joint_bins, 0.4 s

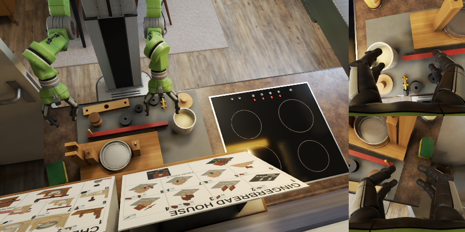R joints 5 -39 89 77 44 -121 107, 517 -225 177, 50 0 -87, 30 -94 17, 45, tips 18 -31 147, 18 30 147, -18 30 147, -18 -31 147. L joints -8 -29 69 89 35 -118 126, 531 156 151, 55 1 -84, -14 -99 -10, 107, tips 19 62 147, 18 -61 147, -18 -61 147, -18 62 147. Torso joints 773. Base. Camera 934 41 1057, -37 16 -91, 20 97 9

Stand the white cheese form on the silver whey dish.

128 128 128 128 128 128 128 92 128 128 128 128 128 128 128 128 128 128 128 128 162 118 118 142 116 159 131 219 128 128 128 128 128 128 128 128 128 128 128 128 128 128 128 128
